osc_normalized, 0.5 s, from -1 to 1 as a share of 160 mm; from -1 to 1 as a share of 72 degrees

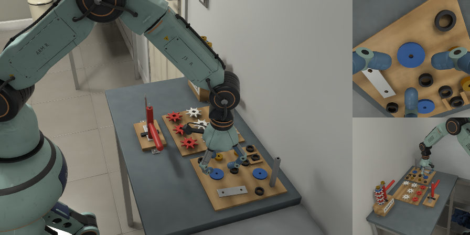R 490 -188 47, 0 1 -100, 86 51 1, 51, tips 0 -33 134, 29 17 134, -29 17 135. Base. Camera 172 -846 771, 23 76 -61, 96 -29 0

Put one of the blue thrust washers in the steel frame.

[0.001, -0.004, -0.017, -0.005, 0.001, 0.000, 0.28, 0.000, 0.000, 0.000, 0.000, 0.000, 0.000, 0.000, 0.000, 0.000, 0.000, 0.000, 0.000]
